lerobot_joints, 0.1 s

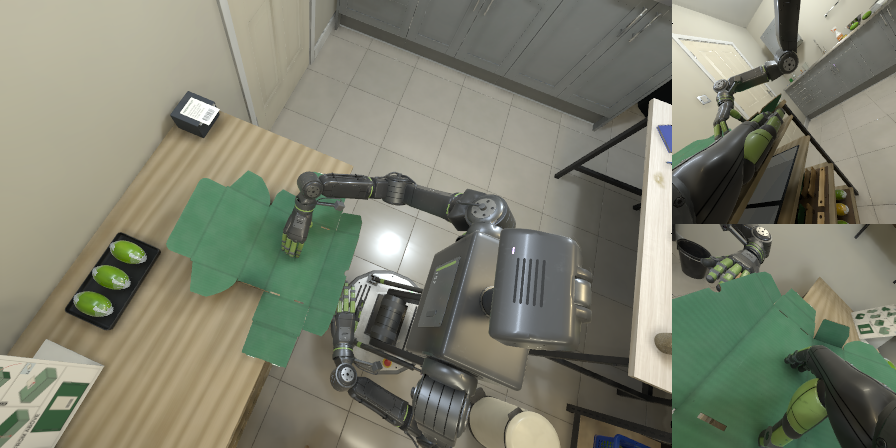R joints 43 19 -36 81 72 -88 -58, 484 -62 865, 1 3 -100, -8 100 3, 96, tips 15 -11 122, 21 106 124, 4 106 125, -13 107 122, -28 105 102. L joints -29 16 1 122 80 -64 -78, 253 87 798, 20 -50 -84, -29 79 -54, 30, tips 55 -104 74, 27 -143 97, 4 -154 101, -17 -142 101, -40 -122 87. Torso joints 433. Base. Camera 348 190 1885, 5 -32 -94, -92 -39 9
{"right_j1.pos": 43.1, "right_j2.pos": 18.6, "right_j3.pos": -35.7, "right_j4.pos": 81.5, "right_j5.pos": 71.7, "right_j6.pos": -88.0, "right_j7.pos": -58.4, "right_grip.pos": 100, "right_thumb_x.pos": 15.4, "right_thumb_y.pos": -11.2, "right_thumb_z.pos": 122.3, "right_index_x.pos": 20.9, "right_index_y.pos": 106.1, "right_index_z.pos": 124.0, "right_middle_x.pos": 4.3, "right_middle_y.pos": 106.1, "right_middle_z.pos": 125.1, "right_ring_x.pos": -12.6, "right_ring_y.pos": 107.0, "right_ring_z.pos": 121.7, "right_little_x.pos": -28.2, "right_little_y.pos": 104.7, "right_little_z.pos": 102.0, "left_j1.pos": -29.3, "left_j2.pos": 16.1, "left_j3.pos": 0.8, "left_j4.pos": 122.1, "left_j5.pos": 80.3, "left_j6.pos": -64.2, "left_j7.pos": -77.5, "left_grip.pos": 31, "left_thumb_x.pos": 55.4, "left_thumb_y.pos": -103.7, "left_thumb_z.pos": 74.5, "left_index_x.pos": 26.7, "left_index_y.pos": -143.3, "left_index_z.pos": 96.9, "left_middle_x.pos": 4.4, "left_middle_y.pos": -154.1, "left_middle_z.pos": 101.5, "left_ring_x.pos": -17.2, "left_ring_y.pos": -142.4, "left_ring_z.pos": 100.8, "left_little_x.pos": -40.3, "left_little_y.pos": -121.8, "left_little_z.pos": 86.5, "t1.pos": 432.8, "forward.pos": 0.0, "left.pos": 0.0, "turn_left.pos": 0.0}

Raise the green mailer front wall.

{"right_j1.pos": 42.8, "right_j2.pos": 18.1, "right_j3.pos": -36.9, "right_j4.pos": 79.9, "right_j5.pos": 70.5, "right_j6.pos": -87.7, "right_j7.pos": -58.9, "right_grip.pos": 100, "right_thumb_x.pos": 13.1, "right_thumb_y.pos": -7.9, "right_thumb_z.pos": 122.8, "right_index_x.pos": 20.8, "right_index_y.pos": 106.1, "right_index_z.pos": 123.8, "right_middle_x.pos": 3.0, "right_middle_y.pos": 107.5, "right_middle_z.pos": 126.0, "right_ring_x.pos": -12.8, "right_ring_y.pos": 106.9, "right_ring_z.pos": 121.8, "right_little_x.pos": -28.2, "right_little_y.pos": 104.7, "right_little_z.pos": 102.2, "left_j1.pos": -24.9, "left_j2.pos": 17.2, "left_j3.pos": -0.3, "left_j4.pos": 127.7, "left_j5.pos": 75.1, "left_j6.pos": -66.3, "left_j7.pos": -66.3, "left_grip.pos": 31, "left_thumb_x.pos": 55.4, "left_thumb_y.pos": -103.7, "left_thumb_z.pos": 74.5, "left_index_x.pos": 26.6, "left_index_y.pos": -143.3, "left_index_z.pos": 96.9, "left_middle_x.pos": 4.3, "left_middle_y.pos": -153.5, "left_middle_z.pos": 101.9, "left_ring_x.pos": -17.3, "left_ring_y.pos": -144.4, "left_ring_z.pos": 98.0, "left_little_x.pos": -40.3, "left_little_y.pos": -123.1, "left_little_z.pos": 84.9, "t1.pos": 432.7, "forward.pos": 0.0, "left.pos": 0.1, "turn_left.pos": 0.0}
